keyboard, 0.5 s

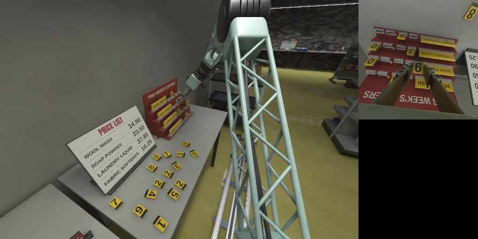R 8 448 1013, -52 82 25, -45 -2 -89, 37. Base. Head -23 32. Camera 689, 0 53 85, 100 0 0

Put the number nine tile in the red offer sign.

> a10 r29 w133 i8 j15 x2
